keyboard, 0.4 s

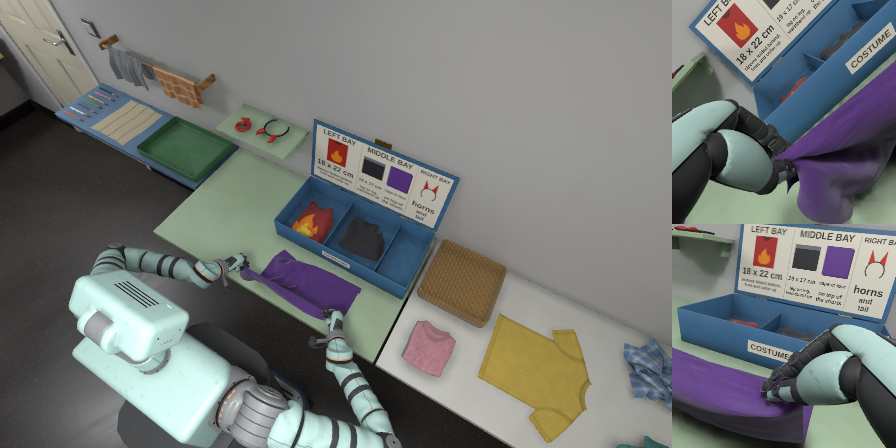R -31 1200 435, -49 73 47, 50 -21 84, 0, tips 12 38 105, 19 41 105, 3 37 105. L -324 1199 609, 17 98 13, -50 20 -84, 0, tips 8 -41 102, 18 -42 104, 2 -45 105. Base. Camera 1385, 0 83 56, 100 -1 0

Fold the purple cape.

R> a6 r17 s10 j1 L> a5 r16 s9
